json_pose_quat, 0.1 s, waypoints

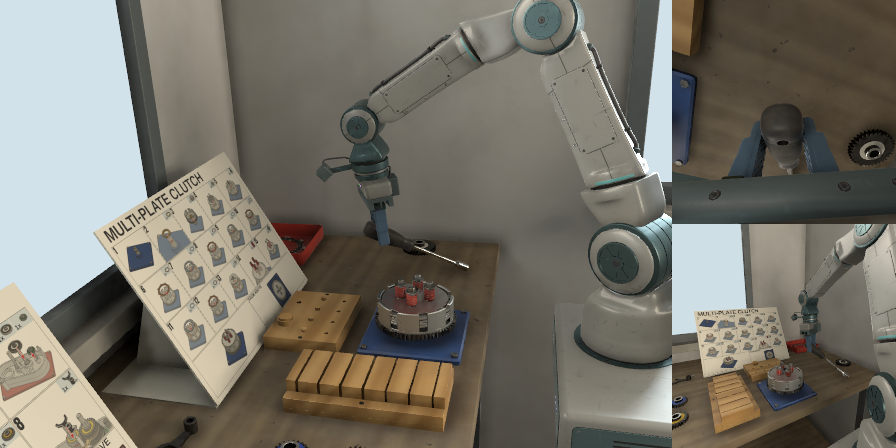R 494 -129 918, -11 -4 -99, 41 -91 0, 32. Base. Camera 230 1056 1402, 27 -90 -35, -96 -26 -6
{"arm": {"position": [0.494, -0.129, 0.918], "rotation": [0.010, 0.977, 0.208, -0.056], "gripper": 0.032}, "base": [0.000, 0.000, 0.000]}

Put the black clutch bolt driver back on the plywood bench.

{"arm": {"position": [0.507, -0.123, 0.888], "rotation": [0.009, 0.977, 0.207, -0.047], "gripper": 0.031}}
